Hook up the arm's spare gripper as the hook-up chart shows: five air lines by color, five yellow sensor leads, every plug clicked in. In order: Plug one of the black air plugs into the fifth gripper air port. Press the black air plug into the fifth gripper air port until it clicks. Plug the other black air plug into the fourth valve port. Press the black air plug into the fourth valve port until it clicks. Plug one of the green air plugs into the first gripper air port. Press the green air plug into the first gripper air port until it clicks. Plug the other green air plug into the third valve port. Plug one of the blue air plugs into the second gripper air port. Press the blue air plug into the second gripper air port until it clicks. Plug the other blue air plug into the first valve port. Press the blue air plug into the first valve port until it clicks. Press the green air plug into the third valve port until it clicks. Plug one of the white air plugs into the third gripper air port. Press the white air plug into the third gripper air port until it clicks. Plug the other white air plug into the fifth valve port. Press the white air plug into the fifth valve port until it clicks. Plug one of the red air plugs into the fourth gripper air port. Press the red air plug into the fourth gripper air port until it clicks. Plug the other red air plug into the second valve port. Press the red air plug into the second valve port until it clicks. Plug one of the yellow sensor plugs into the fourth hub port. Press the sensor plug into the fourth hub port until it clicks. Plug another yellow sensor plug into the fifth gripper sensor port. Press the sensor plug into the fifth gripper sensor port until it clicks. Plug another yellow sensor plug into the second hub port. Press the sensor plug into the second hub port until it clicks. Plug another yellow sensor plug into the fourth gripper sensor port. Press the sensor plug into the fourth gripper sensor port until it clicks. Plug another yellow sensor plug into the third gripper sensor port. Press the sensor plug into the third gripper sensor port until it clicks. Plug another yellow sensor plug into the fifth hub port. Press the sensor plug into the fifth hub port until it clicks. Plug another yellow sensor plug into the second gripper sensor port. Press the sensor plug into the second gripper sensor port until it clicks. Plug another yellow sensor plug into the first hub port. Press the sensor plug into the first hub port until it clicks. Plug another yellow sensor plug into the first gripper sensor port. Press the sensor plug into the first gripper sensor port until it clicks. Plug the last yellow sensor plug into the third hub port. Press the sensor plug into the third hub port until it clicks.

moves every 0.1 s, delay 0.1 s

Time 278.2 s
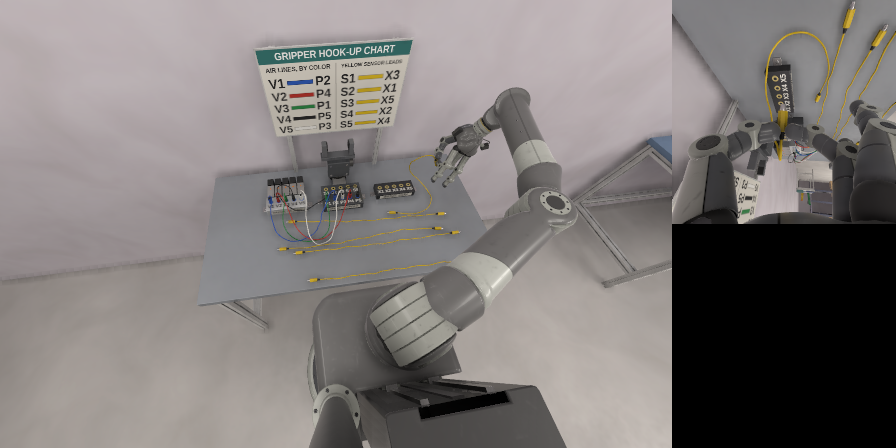C559 R598674428451587507495506400004t500483659i530594676m500511661r470594676e614615325

R469539510499507515500e491545506
R474537510499506514500e487542505
R479534507499505512500e486537505
R483534505499505509500t500516490i500498501m500476484r500499501e489529503
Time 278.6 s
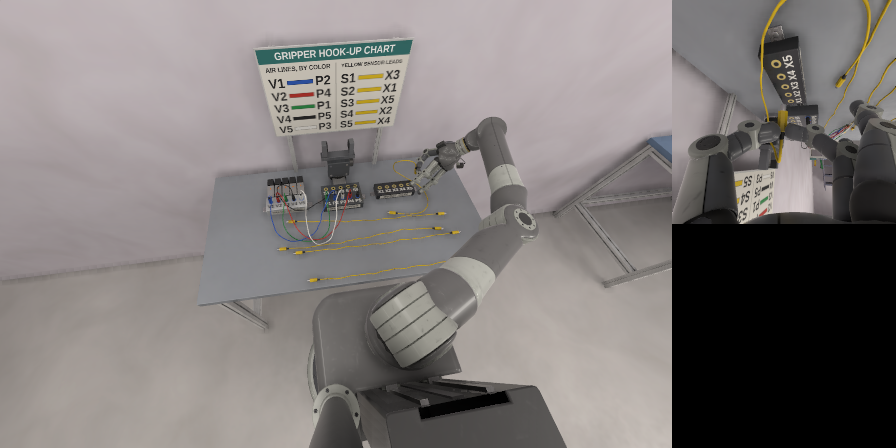C559 R584691432433573511485501401004t500483659i530594676m500511661r470594676e609636329

R487530504500504506500t500513491m500480487
R491525503500503505500t500510493i500497501m500484490r500498501
R494519502500502504500t500512492i500499500m500482488r500499500
R495514501500501502500t500509494m500486492r500499500
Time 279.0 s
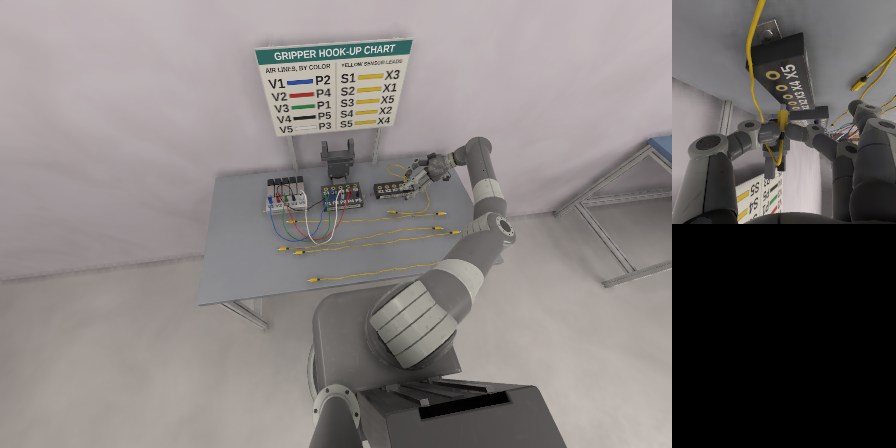C559 R578704434425565514479497402004t500483659i530593677m500511661r470593677e604646330

Ri500502499r500501500
R500501500
R500500500500500500500
hold
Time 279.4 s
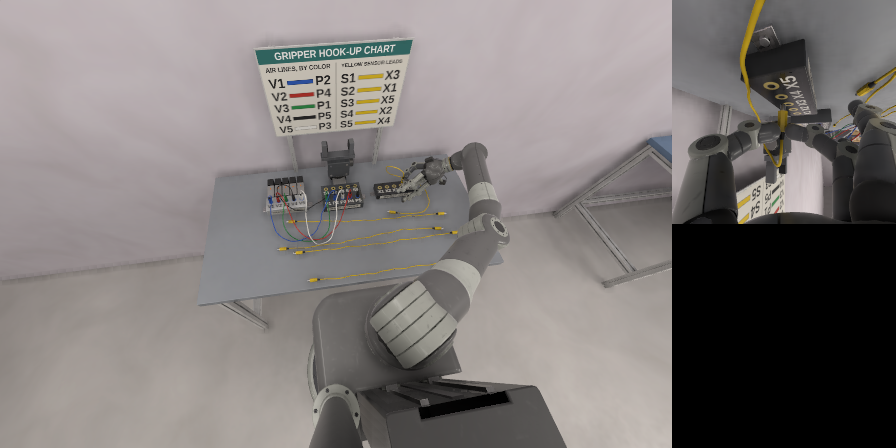C559 R577708435424564515478497402005t500483659i530593677m500511661r470593677e603648331

R500500500
hold
hold
hold
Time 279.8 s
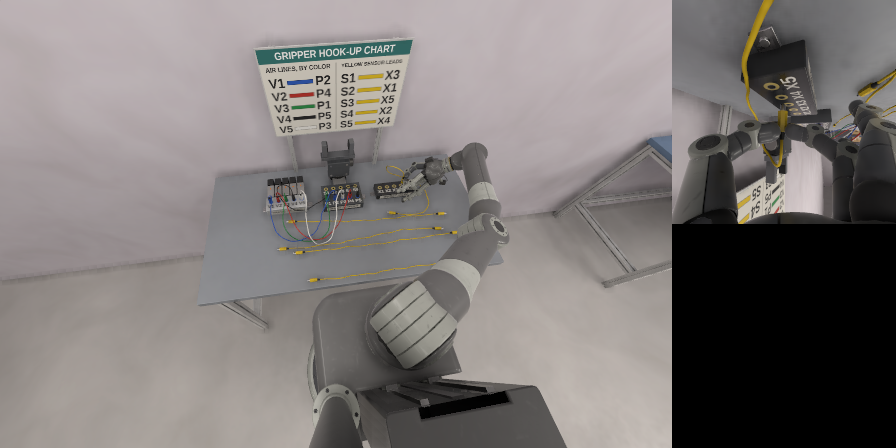C559 R577708435424563515478497402005t500483659i530593676m500511661r470594677e602648331

hold
R500500500500500501500
hold
hold
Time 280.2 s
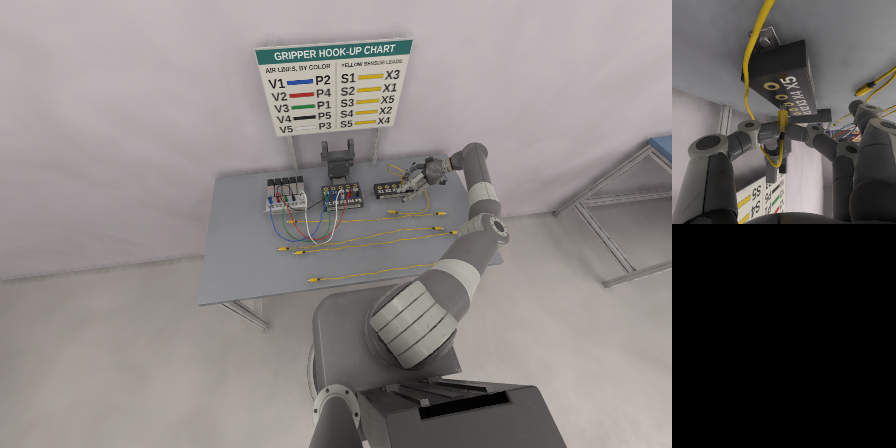C559 R577708435424563515478497402005t500483659i530593676m500511661r470594677e602648331

hold
Re502496499
hold
R500499500e503492500
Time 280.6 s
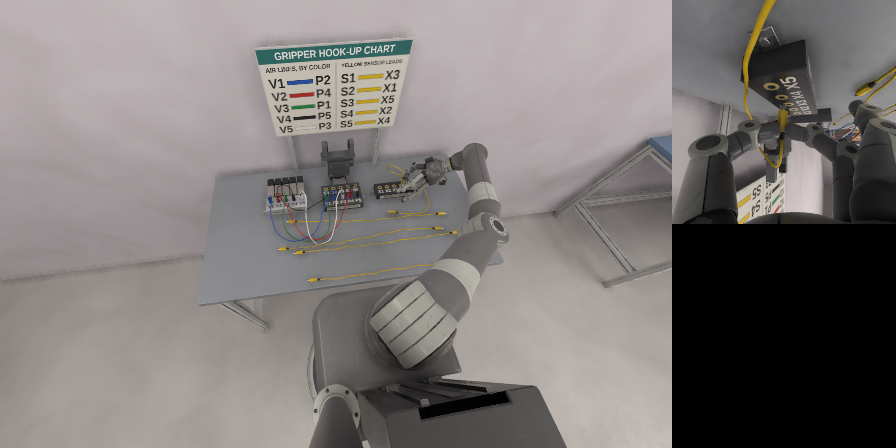C559 R577708435424563515478496402005t500483659i530593676m500511661r470594677e603647331

Re504490501
hold
R501501500501500501500
R501502500502500503500
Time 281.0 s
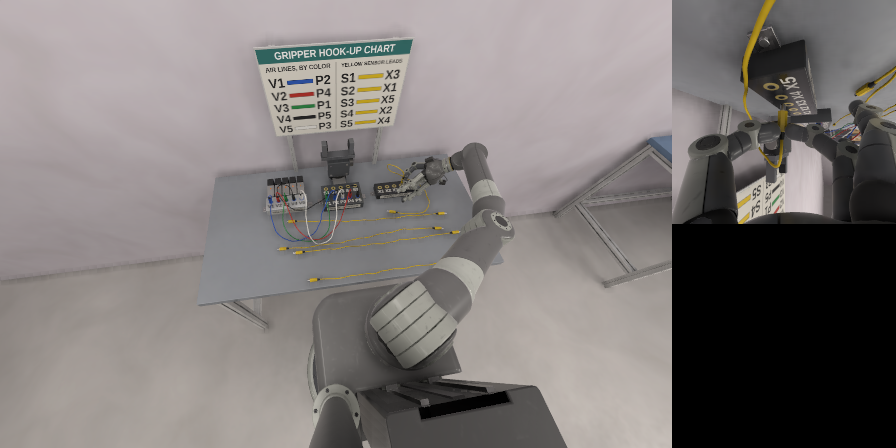C559 R577708435424563515478496402005t500483659i530593676m500511661r470593677e604644331

R501504500503500505500
R501506500503500505500
R500506500
R499506500501500501500
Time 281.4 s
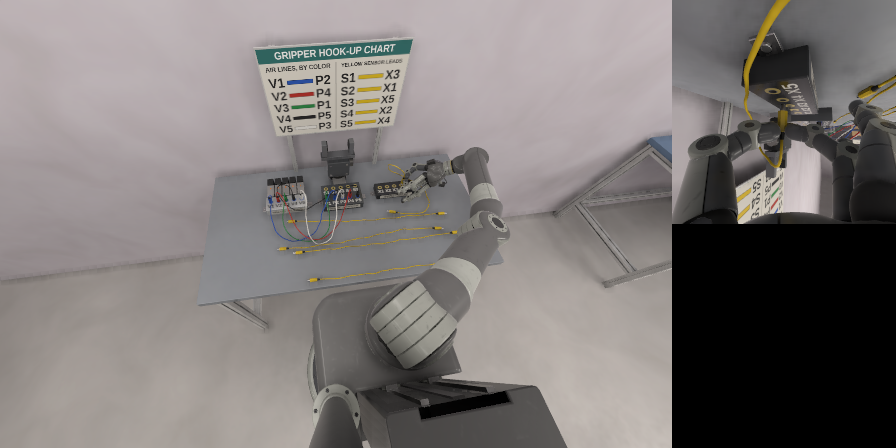C559 R577709435420557517478499402005t500483659i530593676m500511661r470593677e602647332

R499506500
R500505500e499497502
R500505500t500511493i500501500m500484490r500501499e499497502
R500505500t500512492m500481488
